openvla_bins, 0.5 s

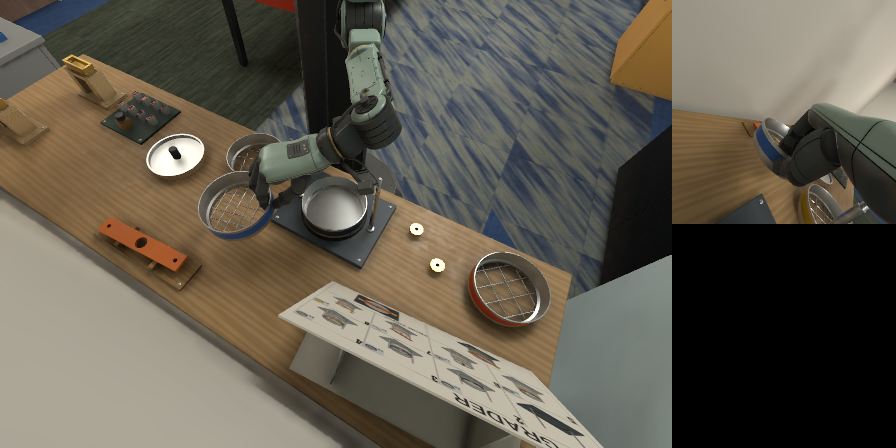R -132 -46 633, -40 50 77, -90 -7 -42, 0, tips 20 45 148, 27 64 149, 5 61 150, -16 68 145. Base. Camera 656, 0 -50 -87

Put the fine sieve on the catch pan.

217 111 115 132 106 83 0 127 127 129 128 128 128 128 129 129 128 128 128 128 128 128
